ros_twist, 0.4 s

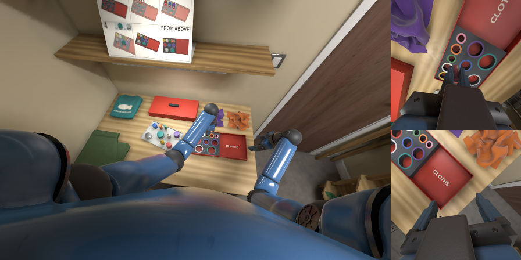R 480 -309 128, 25 35 -91, 82 -57 0, 94. L 534 -14 100, 0 0 -100, -96 -27 0, 15. Base. Camera 97 9 856, 50 7 -86, 14 -99 0

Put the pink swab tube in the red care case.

right_twist: {linear: {x: 0.000, y: 0.000, z: 0.000}, angular: {x: 0.00, y: 0.00, z: 0.00}}
right_gripper: {position: 0.094}
left_twist: {linear: {x: 0.030, y: -0.114, z: -0.004}, angular: {x: 0.00, y: -0.01, z: -0.44}}
left_gripper: {position: 0.011}
cmd_vel: {linear: {x: 0.000, y: 0.000}, angular: {z: 0.000}}
